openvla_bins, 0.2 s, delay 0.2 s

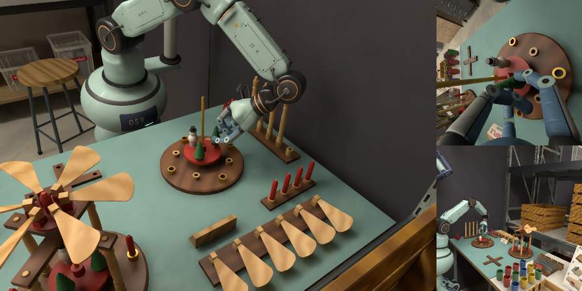R -8 -38 888, -74 43 52, 64 68 36, 28, tips 0 28 102, 17 8 146, -16 8 146. Base. Camera 1432, 4 -78 -62

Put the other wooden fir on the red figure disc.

128 129 129 128 128 128 23 128 128 128 128 128 128 128 128 128 128 128 128
